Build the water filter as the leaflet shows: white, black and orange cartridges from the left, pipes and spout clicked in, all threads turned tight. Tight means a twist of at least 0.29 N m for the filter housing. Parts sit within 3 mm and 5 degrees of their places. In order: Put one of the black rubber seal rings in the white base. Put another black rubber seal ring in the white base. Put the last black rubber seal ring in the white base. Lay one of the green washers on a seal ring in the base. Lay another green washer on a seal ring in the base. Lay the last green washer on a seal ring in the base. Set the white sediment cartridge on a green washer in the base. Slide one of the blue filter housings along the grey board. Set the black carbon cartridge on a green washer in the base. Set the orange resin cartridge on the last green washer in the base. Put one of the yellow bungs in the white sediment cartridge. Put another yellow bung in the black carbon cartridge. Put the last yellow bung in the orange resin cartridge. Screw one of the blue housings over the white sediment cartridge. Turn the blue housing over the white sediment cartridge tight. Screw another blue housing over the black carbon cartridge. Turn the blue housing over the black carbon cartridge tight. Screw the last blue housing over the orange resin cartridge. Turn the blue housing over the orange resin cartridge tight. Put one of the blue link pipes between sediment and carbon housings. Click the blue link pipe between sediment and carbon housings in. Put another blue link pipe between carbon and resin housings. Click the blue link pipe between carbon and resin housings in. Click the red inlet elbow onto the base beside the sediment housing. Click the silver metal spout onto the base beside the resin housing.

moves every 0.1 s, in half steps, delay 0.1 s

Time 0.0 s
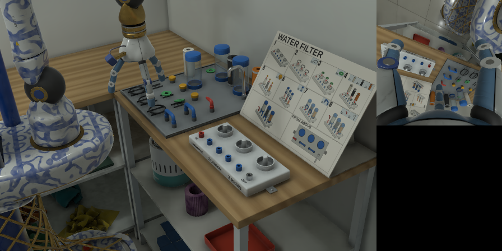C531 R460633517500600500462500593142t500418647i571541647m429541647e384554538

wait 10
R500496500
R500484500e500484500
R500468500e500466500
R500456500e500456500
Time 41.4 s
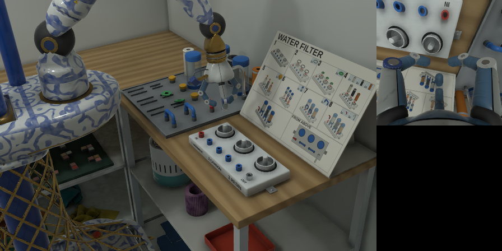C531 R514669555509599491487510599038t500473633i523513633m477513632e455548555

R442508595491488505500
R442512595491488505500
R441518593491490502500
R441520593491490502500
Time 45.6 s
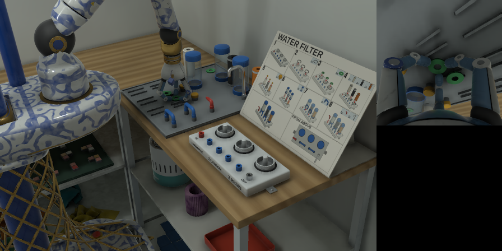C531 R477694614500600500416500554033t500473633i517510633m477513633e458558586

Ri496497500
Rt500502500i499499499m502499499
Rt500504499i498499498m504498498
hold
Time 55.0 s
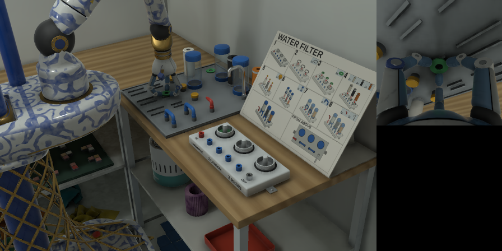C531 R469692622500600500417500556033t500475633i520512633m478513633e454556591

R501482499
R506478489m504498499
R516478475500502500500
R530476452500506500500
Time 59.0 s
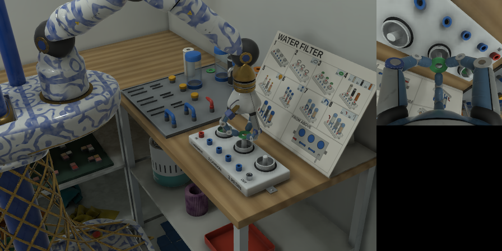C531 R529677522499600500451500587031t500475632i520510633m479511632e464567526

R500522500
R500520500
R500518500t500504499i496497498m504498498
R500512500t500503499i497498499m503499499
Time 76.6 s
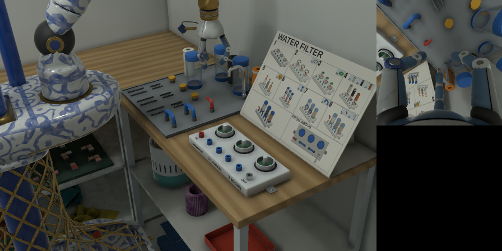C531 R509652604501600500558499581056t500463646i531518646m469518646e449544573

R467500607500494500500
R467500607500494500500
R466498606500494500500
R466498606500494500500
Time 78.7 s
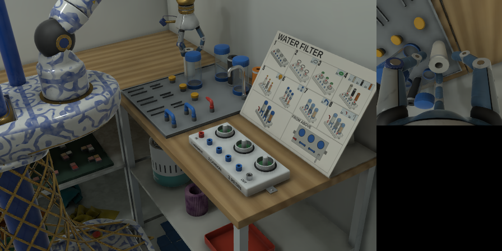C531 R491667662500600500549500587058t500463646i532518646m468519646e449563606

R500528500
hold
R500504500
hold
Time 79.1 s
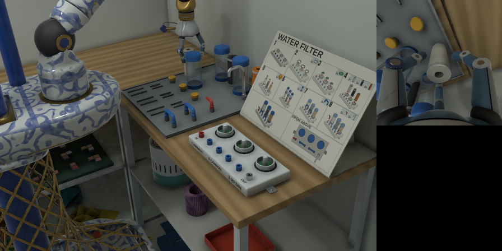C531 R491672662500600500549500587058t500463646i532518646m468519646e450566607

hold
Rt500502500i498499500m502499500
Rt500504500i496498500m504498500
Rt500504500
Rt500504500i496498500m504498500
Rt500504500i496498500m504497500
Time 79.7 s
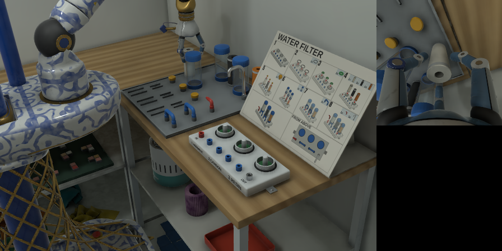C531 R491672662500600500549500587050t500467646i528517646m471517646e450566607

Rt500504500i496498500m504497500
Rt500504500i496497500m504497500
Rt500504500i496497500m504498500
Rt500504500i496497500m504498500
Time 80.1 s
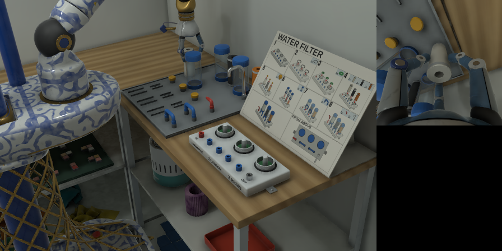C531 R491672662500600500549500587041t500471646i524514646m475514647e450566607

Rt500503499i496497498m505497498
Rt500511496i486492493m515491493
Rt500519492i476486487m524486487
R500494500t500521490i474485485m526485485
R500470500
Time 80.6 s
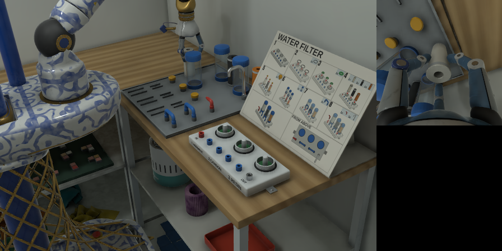C531 R491672662500600500549500587037t500473646i522513646m477513646e450566607

R500442500i476486487
R499416499
R500398500m526486486
R501388499
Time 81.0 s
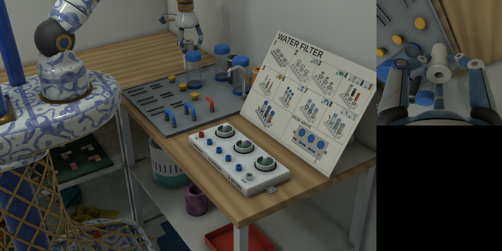C531 R490661662500600500549500587036t500474646i521513646m477513646e448561605

R503392492
R509412462497498500500
R518434430
R522460408
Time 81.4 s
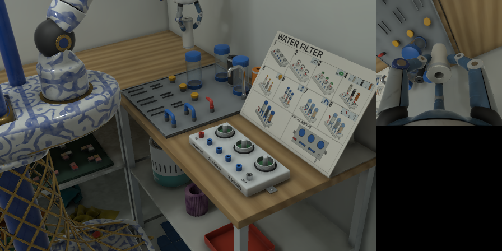C531 R491639659501600500549500587036t500474645i521513646m477513646e443552598

R523480396
R524488392
R526490391
R523490391
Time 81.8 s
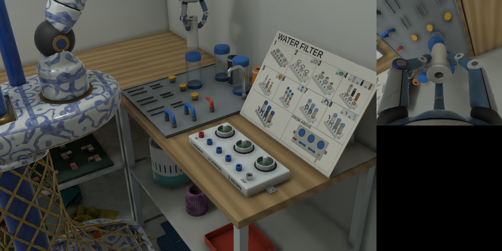C531 R496633638501600500549500587036t500474645i521513646m477513646e441543586

R524490392i477484486
R524490392
R526494391
R524504392
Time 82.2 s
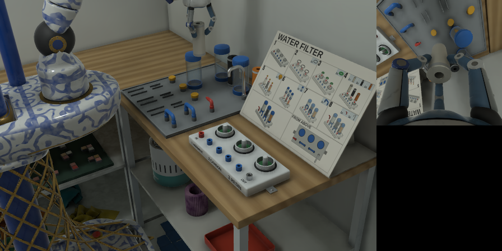C531 R501632614500600500549500587036t500474645i522513646m477513646e438538575

R523514394
R524520395
R524524395
R524526395
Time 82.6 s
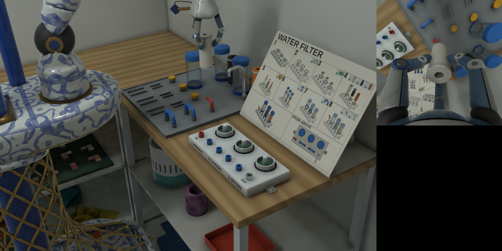C531 R506634591500600500549500587036t500474645i522513646m477513646e438536567

R523528394
R523526394
R523526396
R523528396m527487486
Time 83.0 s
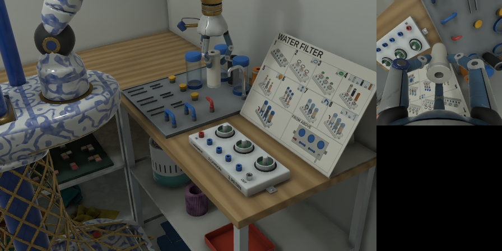C531 R511640569500600500549500587036t500474645i522513646m477513646e442538560

R521534401
R517546420
R513554443
R507548469
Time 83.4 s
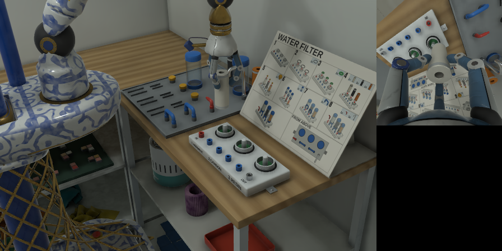C531 R516648548499600500549500587036t500474645i522513646m477513646e448542552

R502534490
R500518500
R499506501t500517493i479487489m523487488
Rt500513495i483490492m518490491
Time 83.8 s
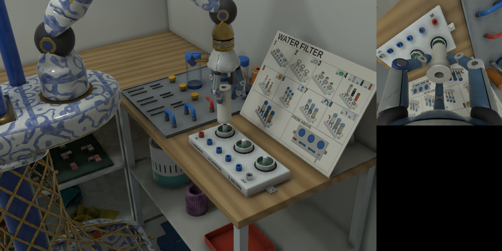C531 R517656544499600499549501587036t500474645i522513646m477513646e452545550

hold
hold
R501512499
R501524499
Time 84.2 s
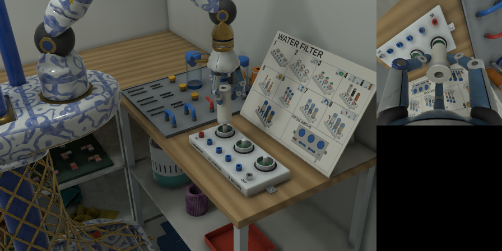C531 R517656544500600499549501587036t500474646i522513646m477513646e452545550

R501528499
R499526499
R499524499
R500522500
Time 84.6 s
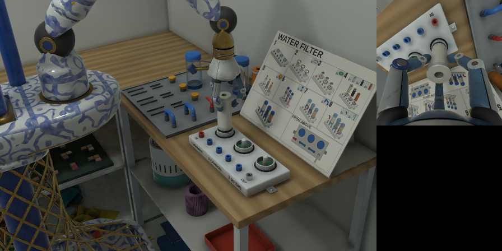C531 R517662544499600499549501587036t500474646i522513646m477513646e455548550

R500520500
R500514500
R500506500
R500502500
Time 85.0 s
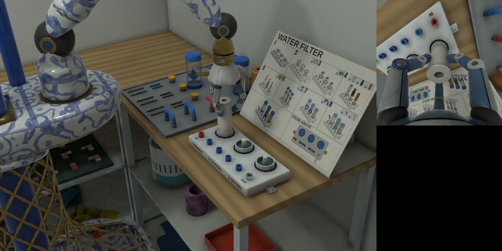C531 R517666544500600499549501587036t500474646i522513646m477513646e457550549

hold
Rt500514494i482489491m520489490
Rt500517493i480487490m522488489
Rt500519492i477486488m525487487
Rt500515494i481489491m520489490
R500500500t500505498i493496497m507496497
Rt500499500i501500500m499500500
Rt500498500i501501500m499501500
R500500500t500498500i502501500m499501500
Rt500498500i502501500m499501500
Rt500494500i505503500m495503500
Rt500494500i506503500m494504500
Rm495503500
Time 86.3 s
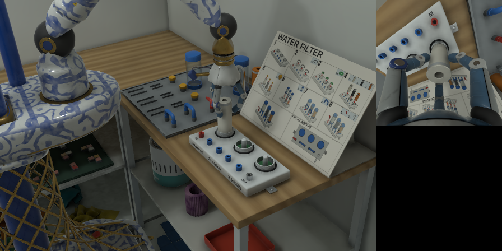C531 R517666544500600499549501587044t500470646i526515646m474515646e457550549

R500496500
R500476500t500494500i506503500m495503500
R501452501t500491500i508505500m492505500
R502430509501494501500m493504500
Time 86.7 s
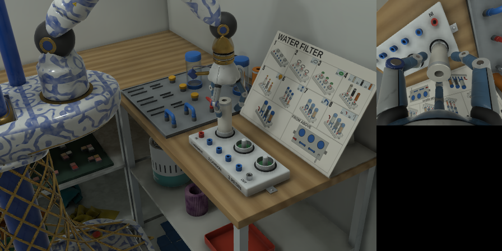C531 R517664544500600499549501587056t500464646i531518646m469518646e456549550

R506422522501488501500
R513438550500478500500
R521464580500470500500
R527486599501466501500t500499501i501500501
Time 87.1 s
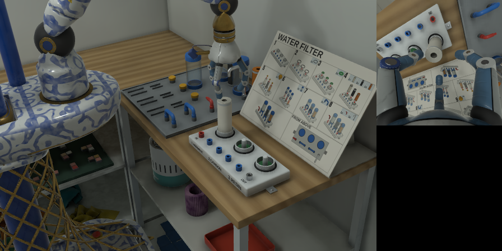C531 R518649549500600500540500591071t500456646i538522646m462522646e450544552

R527496602501464501500
R526500603500464500500
R526502603501464499500
R526502603501466499500
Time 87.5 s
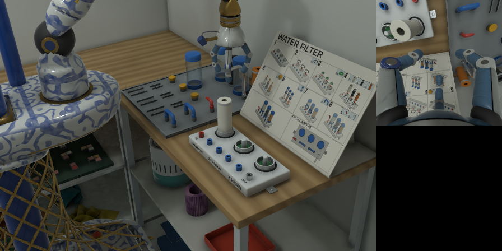C531 R524647571499600499515501599073t500455647i539522647m462522646e454547559

R526502601501468499500
R526502601501468499500
R527502602501466499500
R526502601501466499500
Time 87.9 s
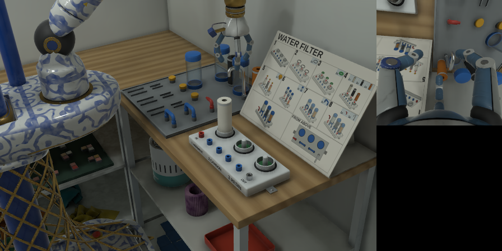C531 R530648593499600499490500600073t500455647i539522647m462522646e460554567

R526502601501464499500
R522506590501468499500
R520510576501472499500
R513514553501484499500
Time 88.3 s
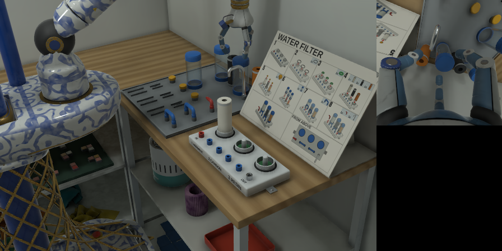C531 R535649614499600499465500594073t500455647i539522647m462522646e467565577

R508516530501494499500
R504510513
hold
hold
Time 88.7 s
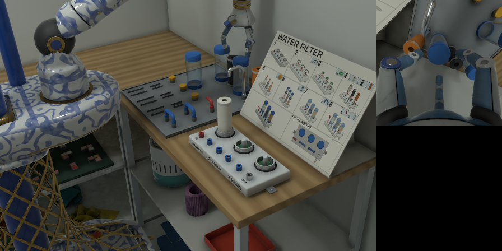C531 R537651622499600500458500591073t500455647i539522647m462522646e469571582

hold
hold
R499516499500494500500
R496534496499490499500
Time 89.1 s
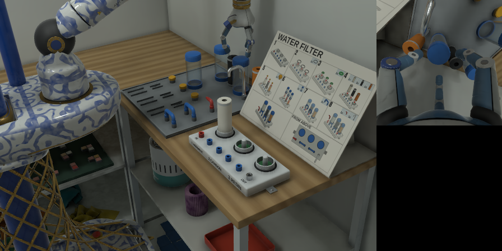C531 R537652622500600500458500591073t500455647i539522647m462522646e469571582

R497542494500492500500
R497540497
R500532500
R500522500
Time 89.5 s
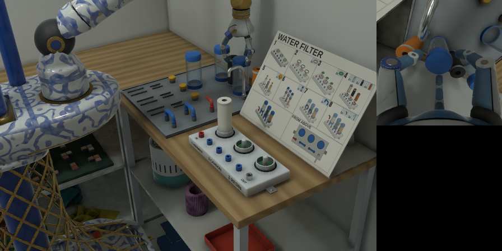C531 R537660621499600500453500588073t500455647i539522647m462522646e470573582

R500512500
hold
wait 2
Rt500505500i495498500m504498501
hold
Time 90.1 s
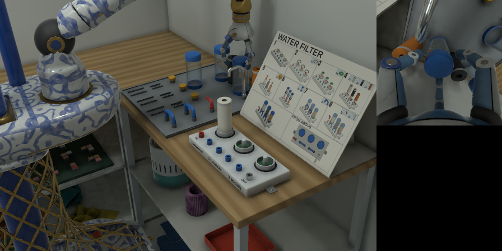C531 R537663621500600500453500589073t500455647i539522647m462522646e471574582

Rt500506500i495497500m504498500
Rt500506500i495497500m505497500
Rt500506500i495497500m505497500
Rt500506500i495497500
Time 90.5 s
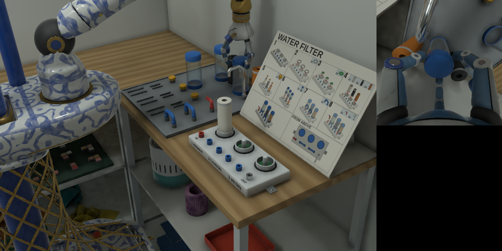C531 R537663621500600500454500589061t500462647i533519647m466520647e471574582

Rt500501500i495497500m505497500
Rt500505498i495497498m506497498
Rt500511496i487492495m513492495
Rt500517494i480489492m520489492
R493494498t500517495i479488492m520488492
R485480498
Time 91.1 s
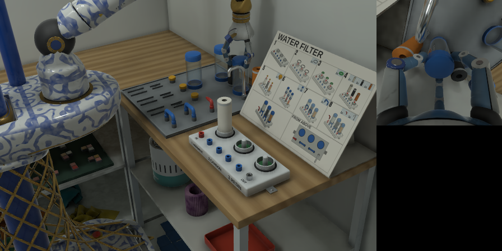C531 R537663621500600500454500589054t500466646i530517647m470518646e471574582

R463476495
R437486492
R425496492
R433498491
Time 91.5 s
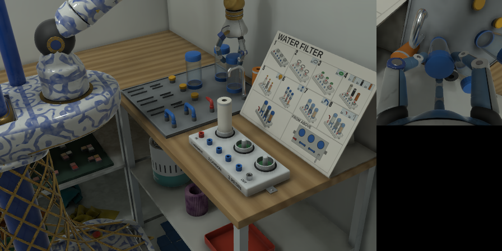C531 R529660620500600500454500589053t500466646i530517647m470518646e466565580

R451500493
R466502495499500501500
R480506499
R493508501
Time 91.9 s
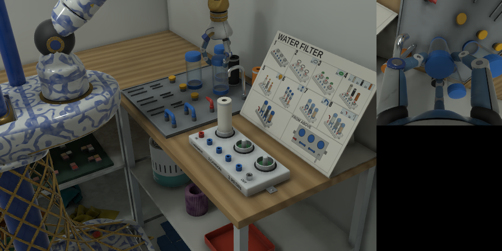C531 R518660619500600500454500589053t500466646i530517647m470518646e461557578

R500512500
R501512499
hold
R499502499
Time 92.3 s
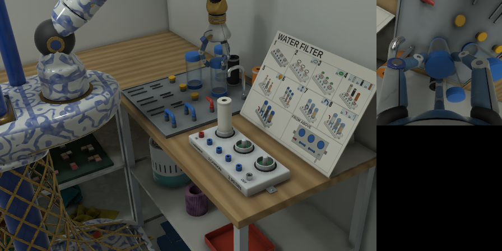C531 R517662619500600500454500589053t500466646i530517647m470518646e461557578

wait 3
Rt500508498i490494497m510494497
Rt500499500i499500500m501500500
Ri501500500m499500500
Rt500499500i501501500m499501500
Rt500499500i502501500m498501500
Rt500498500i502501500m498501500
